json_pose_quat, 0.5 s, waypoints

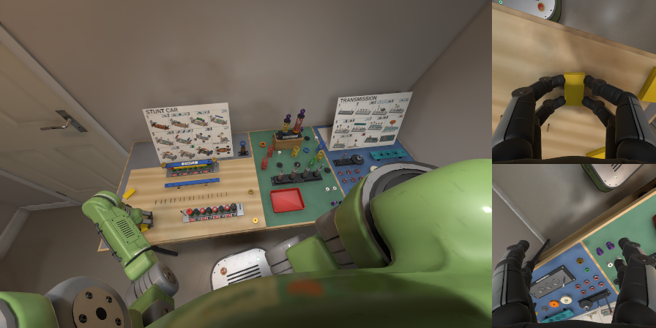R 112 -565 178, 0 0 -100, 68 73 0, 126, tips 18 -74 147, 18 74 147, -18 74 147, -18 -74 147. L 400 367 26, 0 0 -100, -7 100 0, 24, tips 19 20 146, 18 -20 146, -18 -20 146, -18 20 146. Base. Camera 99 -21 791, 52 -16 -84, -29 -96 0
{"right": {"position": [0.112, -0.565, 0.178], "rotation": [0.000, 0.367, 0.930, -0.001], "gripper": 0.126, "thumb": [0.018, -0.074, 0.147], "index": [0.018, 0.074, 0.147], "middle": [-0.018, 0.074, 0.147], "ring": [-0.018, -0.074, 0.147]}, "left": {"position": [0.400, 0.367, 0.026], "rotation": [0.001, 0.036, -0.999, 0.002], "gripper": 0.024, "thumb": [0.019, 0.020, 0.146], "index": [0.018, -0.020, 0.146], "middle": [-0.018, -0.020, 0.146], "ring": [-0.018, 0.020, 0.146]}, "base": [0.000, 0.000, 0.000]}

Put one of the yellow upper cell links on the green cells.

{"right": {"position": [0.112, -0.566, 0.178], "rotation": [0.000, 0.366, 0.931, 0.001]}, "left": {"position": [0.410, 0.331, 0.066], "rotation": [0.002, 0.129, -0.992, 0.001], "gripper": 0.010, "thumb": [0.019, 0.007, 0.141], "index": [0.018, -0.001, 0.139], "middle": [-0.018, -0.002, 0.139], "ring": [-0.018, 0.002, 0.139]}}
